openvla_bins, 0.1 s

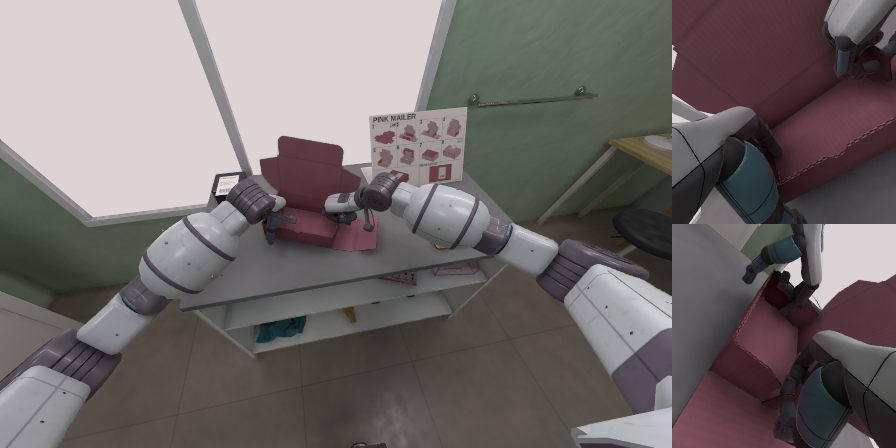R 6 -13 820, -2 43 90, -93 -33 14, 0, tips 23 44 133, 29 63 133, 8 56 74. L -208 11 768, -19 65 73, -9 73 -67, 59, tips 21 -4 153, 21 -112 155, 8 -55 93. Base. Head -8 49. Camera 636, 0 -66 -75

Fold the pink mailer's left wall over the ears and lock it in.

128 128 128 128 128 128 0 128 128 128 128 128 128 128 128 128 128 130 130 128 128 128 128 128 128 128 128 128 128 128 128 128 128 128 128 128 128
